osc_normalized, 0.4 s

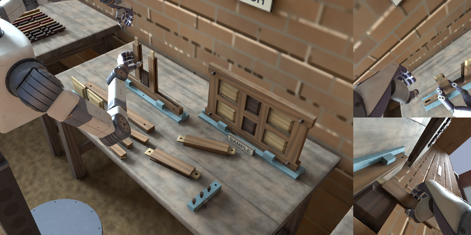R 664 115 179, 100 1 -8, -2 99 -13, 28, tips 15 25 124, 22 69 125, 4 67 125, -13 65 122, -27 66 109. L 669 189 339, 0 0 -100, -100 0 0, 20, tips 15 -29 124, 21 -64 125, 4 -64 125, -12 -65 121, -28 -67 109. Base. Camera -209 -1052 1098, 52 54 -66, 72 -69 1

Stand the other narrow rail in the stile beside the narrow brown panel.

[0.000, 0.000, 0.000, 0.000, 0.000, 0.000, 0.72, 0.000, 0.000, 0.000, 0.000, 0.000, 0.000, 0.000, 0.000, 0.000, 0.000, 0.000, 0.000, 0.000, 0.000, 0.000, -0.004, -0.166, -0.031, 0.000, 0.000, 0.000, 0.59, 0.000, 0.000, 0.000, 0.000, 0.000, 0.000, 0.000, 0.000, 0.000, 0.000, 0.000, 0.000, 0.000, 0.000, 0.000, 0.000, 0.000, 0.000]
